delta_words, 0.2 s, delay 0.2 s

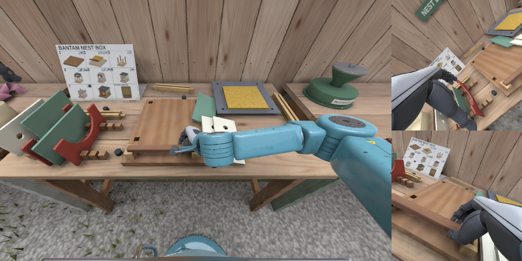R -49 409 284, -43 90 6, 0 -7 100, 18, tips 15 30 124, 24 63 125, 6 63 125. L -399 134 219, 0 100 0, 0 0 -100, 96, tips 15 12 123, 23 -106 124, 6 -106 125. Base. Head 0 48. Camera 492, 0 74 67, 100 0 0

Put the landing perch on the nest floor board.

R right 1 down 4 tipleft 1 close 15t503523492i498487496m500490496 L right 0 B500500500
